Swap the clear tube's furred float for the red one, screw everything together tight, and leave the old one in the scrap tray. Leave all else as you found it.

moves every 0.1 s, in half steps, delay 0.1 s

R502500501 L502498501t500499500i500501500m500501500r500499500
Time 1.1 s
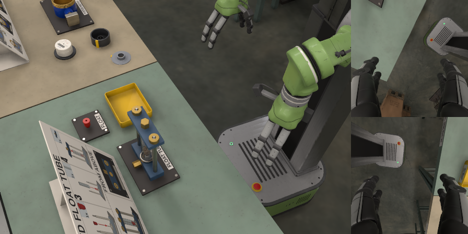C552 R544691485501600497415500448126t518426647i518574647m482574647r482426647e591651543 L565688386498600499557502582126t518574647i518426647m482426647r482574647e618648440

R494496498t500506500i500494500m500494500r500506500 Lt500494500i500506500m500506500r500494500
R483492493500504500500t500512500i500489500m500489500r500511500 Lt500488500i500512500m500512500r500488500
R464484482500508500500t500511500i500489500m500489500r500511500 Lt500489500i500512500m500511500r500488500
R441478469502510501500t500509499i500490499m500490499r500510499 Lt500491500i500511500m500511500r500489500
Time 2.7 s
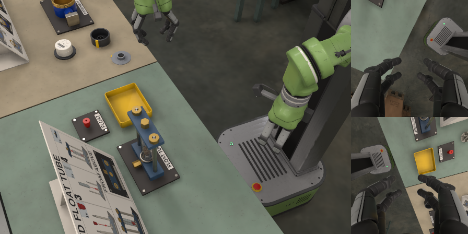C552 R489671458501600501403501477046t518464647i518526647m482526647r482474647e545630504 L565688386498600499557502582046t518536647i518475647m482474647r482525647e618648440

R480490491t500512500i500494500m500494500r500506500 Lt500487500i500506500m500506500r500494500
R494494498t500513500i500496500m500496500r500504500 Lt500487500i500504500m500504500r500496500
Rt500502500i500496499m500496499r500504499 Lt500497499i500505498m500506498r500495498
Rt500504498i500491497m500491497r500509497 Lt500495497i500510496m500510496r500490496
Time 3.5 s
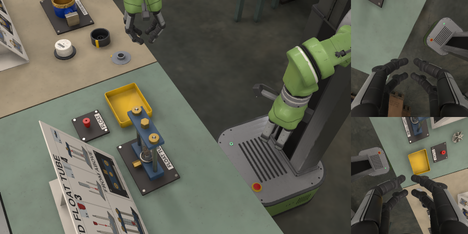C552 R482668454500600500402500481010t518485646i518511646m482511646r482489646e540627501 L565688386498600500557502582008t518514646i518490645m482490645r482510645e618648440

Rt500500501 L502498504
R502498504500500500500
Lt500501500
hold
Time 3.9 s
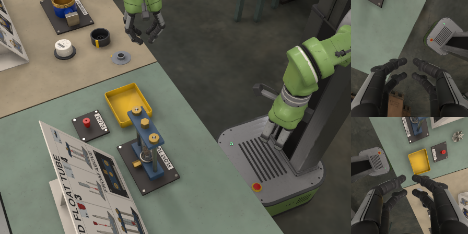C552 R482668454500600500402500482012t518486646i518513647m482513647r482487647e540628501 L565688386498600500557502582011t518514647i518487646m482487646r482513646e618648440

hold
Re498498499 Le495512497
hold
hold
hold
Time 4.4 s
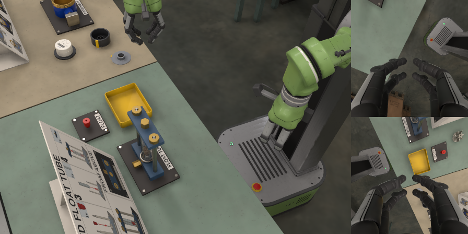C552 R482668455500600500402500481012t518486646i518514647m482514647r482486647e540627501 L565688386497600499557502582012t518514646i518486646m482486646r482514646e618650440

R503500502
hold
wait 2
B502503502
B510511509
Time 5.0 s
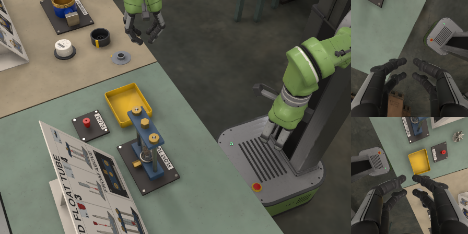C552 R482668454500600500402500481012t518486646i518514647m482514647r482486647e540627501 L565688386498600500557502582012t518514646i518486646m482486646r482514646e618649440

B520524518
B529535526
B533542530
B534541531
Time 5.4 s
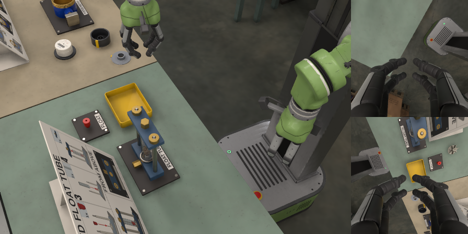C552 R482668441500600499403500477012t518486646i518514647m482514647r482486647e537627487 L568687376497600498553503585012t518514646i518486646m482486646r482514646e617649429

B528534526
B519522517
hold
hold
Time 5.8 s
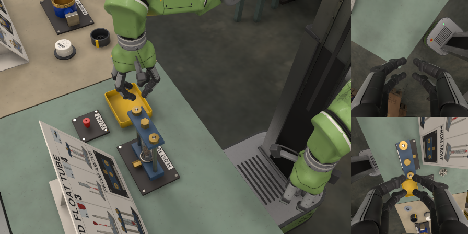C552 R480669406500600501405501470012t518486646i518514647m482514647r482486647e533627463 L571690349498600501547501588012t518514646i518486646m482486646r482514646e617649412

hold
hold
hold
hold
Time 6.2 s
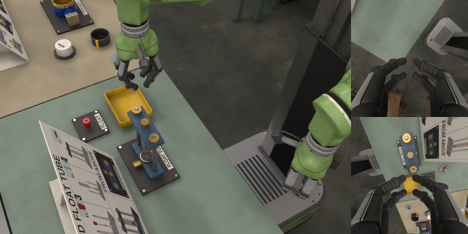C552 R481668413500600499405500470012t518486646i518514647m482514647r482486647e533627464 L572687355498600499547502588012t518514646i518486646m482486646r482514646e617649412

hold
hold
hold
hold
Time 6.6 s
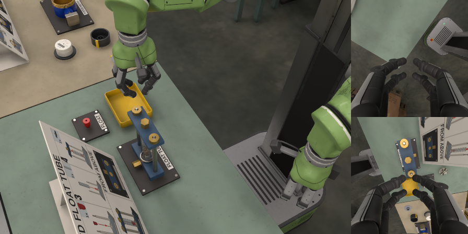C552 R481669409500600501405500470012t518486646i518514647m482514647r482486647e533627463 L571689351498600500547501588012t518514646i518486646m482486646r482514646e617649411

R500506510500510500500
R497520500500520500500
R493540495500532500500
R492552497500538500500
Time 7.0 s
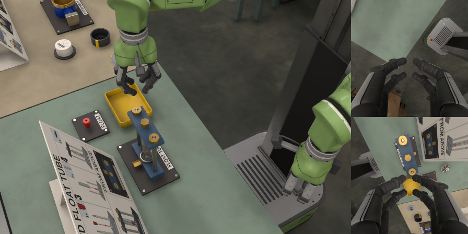C552 R480671411500600500402500479012t518486646i518514647m482514647r482486647e533629463 L571688353498600499547502588012t518514646i518486646m482486646r482514646e617649412

R494558501500534500500
R499554504499524502500
R501550506497514500500
R501546506497506500500
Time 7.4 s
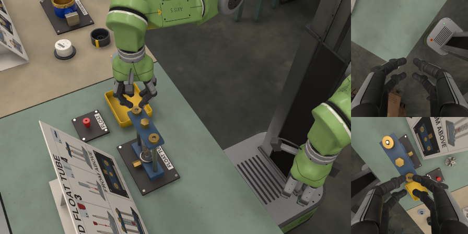C552 R479683410500600500400500500012t518486646i518514647m482514647r482486647e532637463 L571688352498600499547502588012t518514646i518486646m482486646r482514646e617649412

R499538504
R500528503
R502516501
hold
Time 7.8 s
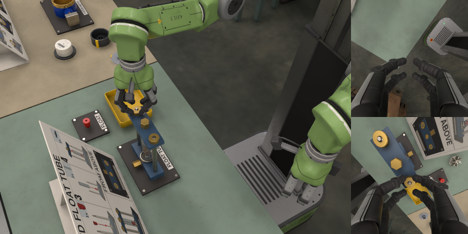C552 R479690410500600499400500501013t518486646i518514647m482514647r482486647e533642464 L571688352498600499547502588012t518514646i518486646m482486646r482514646e617649412

hold
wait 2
Ri500499499
Rm500495500r500505500
Ri500499500
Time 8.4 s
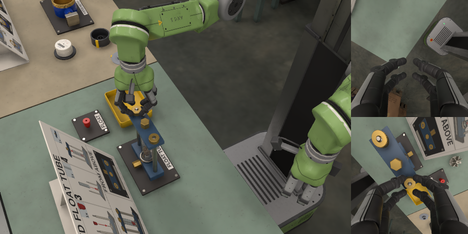C552 R479690410500600499400500501013t518486646i518515647m482514647r482486647e533643464 L571688352498600499547502588012t518514646i518486646m482486646r482514646e617649412

Rm500494500r500506500
Rm500494500r500506500
R502498504m500497499r500503499
Rt500507497i500488495m500490495r500510495
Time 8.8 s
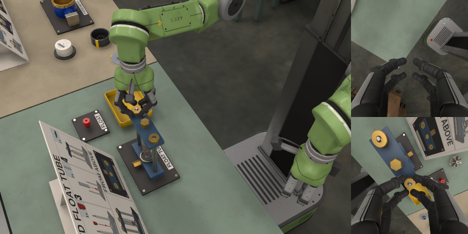C552 R479690410500600499400500501014t518486646i518515647m482509647r482491647e533643464 L571688352498600499547502588012t518514646i518486646m482486646r482514646e617649412

Rt500512495i500482492m500485491r500515491
Rt500512495i500481491m500484491r500516491
R502498504500496500500t500512495i500479490m500481490r500518490
R500498503500490500500t500514493i500476488m500479488r500521488
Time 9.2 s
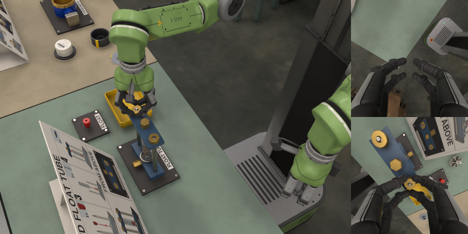C552 R479690410500600500400500501008t519489645i518512646m482505645r482495645e533643464 L571688352498600499547502588012t518514646i518486646m482486646r482514646e617649412

R502498501500462500500t500516492i500474486m500476485r500524485 L502498504
R502500501500422500500t500517491i500472484m500473483r500527483
R503502507500394500500t499515492i500474484m500469480r500531480
R503502507500382500500
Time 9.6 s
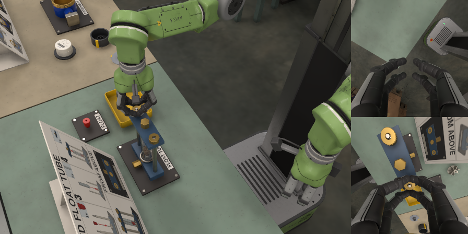C552 R479690409500600500403500474000t519495643i518506643m482505645r482495645e533642463 L571688352498600499547502588012t518514646i518486646m482486646r482514646e617649412

R501504506500380500500t500494504i500505504m500501502r500499502
R501504506500380500500t500497504i500502504m500499502r500501502
R501502506500380500500i500501503
R500500503500380500500t500502501i500496501
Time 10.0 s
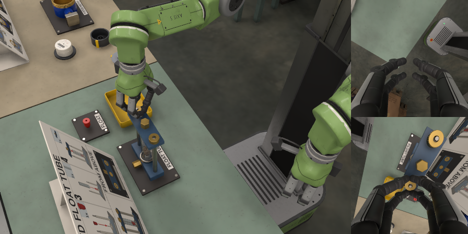C552 R479691409500600500453500412000t519492645i518509646m482506647r482493647e533639464 L571688352498600499547502588012t518514646i518486646m482486646r482514646e617649412

R500502503500380500500t500502499i500495498m500494498r500507497
R503502502500384500500t500512494i500481490m500480489r500521489
R503502502500424500500t500520489i500470482m500469481r500532480
Rt500522487i500466478m500464475r500537475
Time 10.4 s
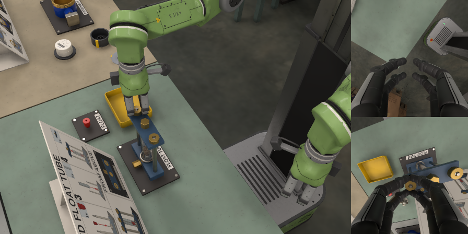C552 R479690409501600500524499403000t519494646i518508647m482506647r482494648e533636464 L571688352498600499547502588012t518514646i518486646m482486646r482514646e617649412

R504500505500494500500m500466476r500535475
Rr500535476e500494500
Rm500468478
hold
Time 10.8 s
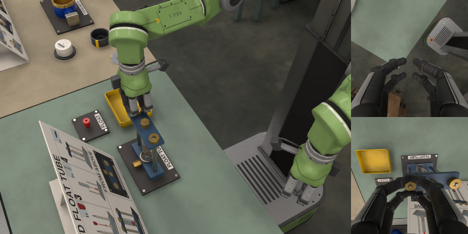C552 R479691409501600500547500412000t519496645i518506646m482503646r482496646e533635464 L571688352498600499547502588012t518514646i518486646m482486646r482514646e617649412

R502498504
Rm500467477
hold
hold
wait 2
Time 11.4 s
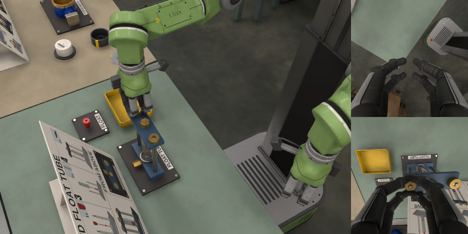C552 R479691409501600500547500412000t519496645i518506646m482503646r482496646e533635464 L571688352498600499547502588012t518514646i518486646m482486646r482514646e617649412

Rt500516490i500473483m500473482r500528481
Rt500505496i500488493m500490493r500512492
Rt500493501i500503500m500506500r500496499
Rt500491502i500507501m500511501r500491500
hold
Ri500506501m500511502r500493501
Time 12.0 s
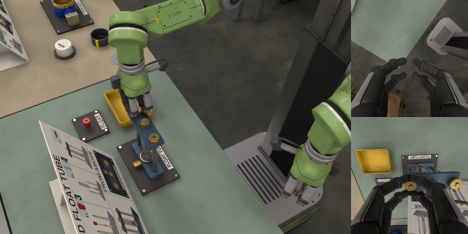C552 R479691409501600500547500411002t519491646i518508646m482505645r482493645e533635464 L571688352498600499547502588012t518514646i518486646m482486646r482514646e617649412

Ri500504501m500509502
Ri500502500m500507502
R503498500499506502500i500499500m500502501
R503498500499514502500i500499500m500498500
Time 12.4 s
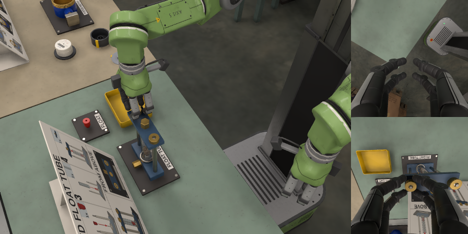C552 R479691410501600500546500411011t519487647i518514647m482516647r482486646e533635464 L571688352498600499547502588012t518514646i518486646m482486646r482514646e617649412

R502500501502544501500m500497499
R500498503500582500500
R500496503500606500500
R502496504500612500500m500499500
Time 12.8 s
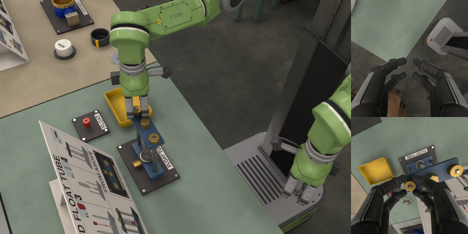C552 R479691409500600500508500400011t519487647i518513647m482514647r482486646e533636464 L571688352498600499547502588012t518514646i518486646m482486646r482514646e617649412

R502496501500612500500
R502498501500612500500i500501500
R502500501500614500500
R502502504500614500500e498510499
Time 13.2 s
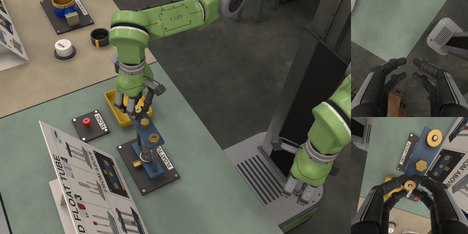C552 R479690409500600500434500425010t519487647i518513647m482514647r482486646e533640463 L571688352498600499547502588012t518514646i518486646m482486646r482514646e617649412

R500502503500614500500
R500500503500612500500
R500500503500582500500
R503500502500538500500
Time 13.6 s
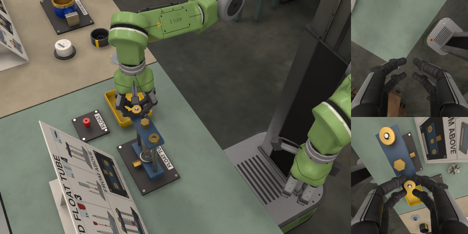C552 R479691409500600500400500493011t519487647i518513647m482514647r482486646e532642463 L571688352498600499547502588012t518514646i518486646m482486646r482514646e617649412

hold
hold
R500498503
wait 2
R500496503
hold
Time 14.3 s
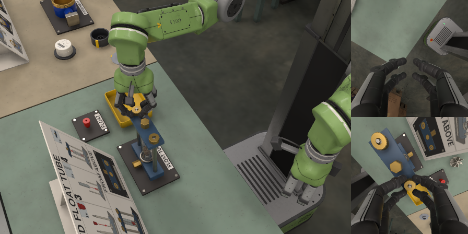C552 R479691409501600500400501502011t519487647i518513647m482514647r482486646e532643463 L571688352498600499547502588012t518514646i518486646m482486646r482514646e617649412

hold
hold
Rt500504500i500496500m500496500r500503500
Rt500506500i500495500m500495500r500504500
Ri500495500m500495500r500504500
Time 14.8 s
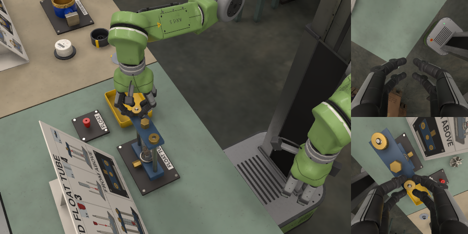C552 R479691409501600500400501501010t519487647i518513647m482514647r482486646e532643463 L571688352498600499547502588012t518514646i518486646m482486646r482514646e617649412

Rt500506500i500494500m500495500r500505500
Rt500500499i500494499m500495500r500505500
Rr500505500
Rt499504498i500495498m500497498r500502499
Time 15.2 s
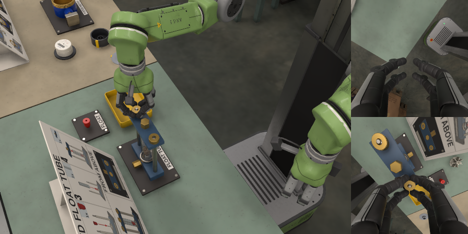C552 R479691409501600500400501501000t519493647i518508647m482507647r482492647e532643463 L571688352498600499547502588012t518514646i518486646m482486646r482514646e617649412

Rt499515494i500482491m500484491r500515492
Rt500523488i500471482m500472482r500527483
Rt500525486i500466477m500467478r500532479
R501498506499498502500m500468479r500531480
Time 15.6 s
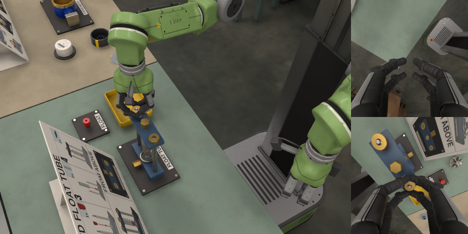C552 R479691409501600500400501501000t519495646i518506647m482505646r482494646e532643463 L571688352498600499547502588012t518514646i518486646m482486646r482514646e617649412

R501498506499492502500i500469479m500469479r500530480
R502500504500474500500
R502500504500434500500i500468478
R502500504500400500500
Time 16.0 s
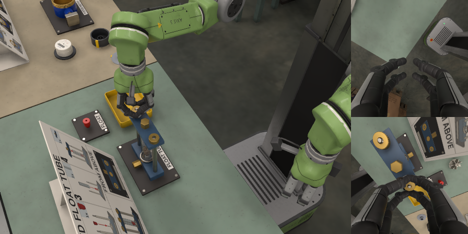C552 R479691409500600500400500494000t519498645i518506646m482504645r482495645e533643463 L571688352498600499547502588012t518514646i518486646m482486646r482514646e617649412

R502500504500384500500t499518489i500470481m500472482r500527483
R500500503500382500500t499520487i500467478m500470479r500530480
R499500504500380500500i500467478m500469479
R501500506500382500500
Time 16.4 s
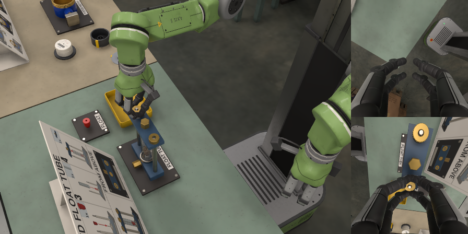C552 R479691409500600500432500427000t519499644i518506646m482504645r482495645e533641463 L571688352498600499547502588012t518514646i518486646m482486646r482514646e617649412

R502500504500382500500
R500500503500382500500
R500498503500380500500t499520488i500466477
R502498504500382500500
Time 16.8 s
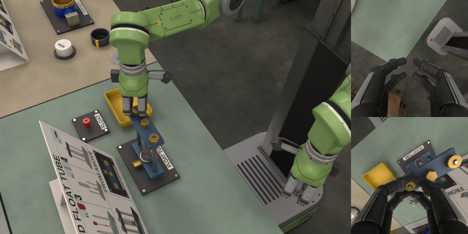C552 R479691409500600500508500400000t519498645i518507647m482504645r482495645e533638463 L571688352498600499547502588012t518514646i518486646m482486646r482514646e617649412

R502498504500382500500e502476501
R502500504500382500500
R502500504500382500500
R502498504500382500500
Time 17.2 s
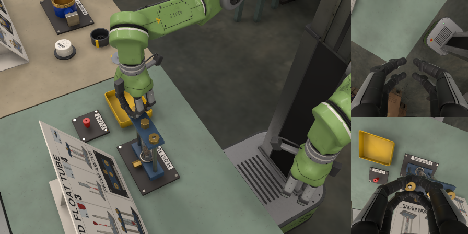C552 R479691409500600500580500439000t519499644i518507647m482504645r482495645e533634464 L571688352498600499547502588012t518514646i518486646m482486646r482514646e617649412

R502498504500382500500
R502498504500380500500
R502498504500382500500
R502498504500382500500
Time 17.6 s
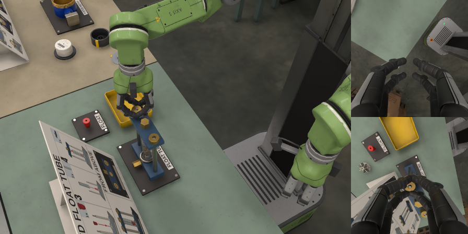C552 R479691409500600500598500518000t519501644i518507647m482504645r482494645e533631464 L571688352498600499547502588012t518514646i518486646m482486646r482514646e617649412

R502498504500382500500i500465476e500502500
R501498506498380499500
R501500506498380499500e497506500
R501498506500382500500
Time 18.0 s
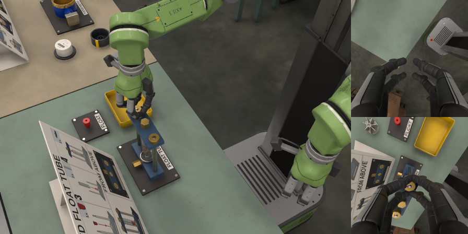C552 R479691409501600500552500585000t519501644i518509648m482504645r482494645e533630464 L571688352498600499547502588012t518514646i518486646m482486646r482514646e617649412

R501500506499382502500
R502498504500382500500
R501498506500382500500
R500500503500382500500
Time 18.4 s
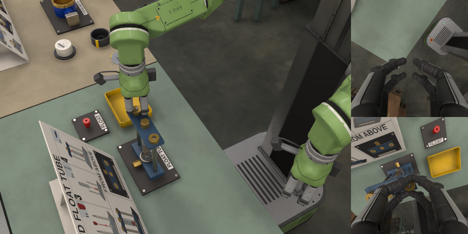C552 R479691409500600500471500596000t519501644i518509648m482504645r482494645e533628464 L571688352498600499547502588012t518514646i518486646m482486646r482514646e617649412

R502500504500382500500
R502498504500396500500
R501498506500436500500
hold
